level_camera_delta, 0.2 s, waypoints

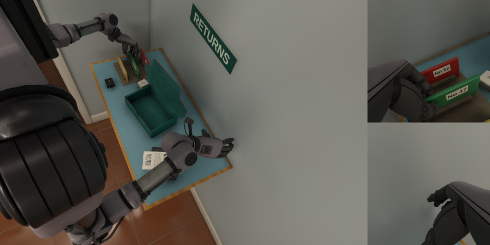R 240 737 371, 42 64 64, 89 -15 -43, 96, tips 15 -12 123, 26 105 124, 5 106 125, -16 106 122, -40 102 103. L -155 850 863, 14 95 -28, -90 0 -44, 7, tips 15 -34 124, 21 -55 125, 5 -56 126, -11 -54 122, -29 -54 110. Base. Camera 912, 12 86 50, 99 -14 0

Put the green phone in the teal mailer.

R500500500 L499501500500500500498t500498499i500504500m500500499r500501499l501502499 B500500500
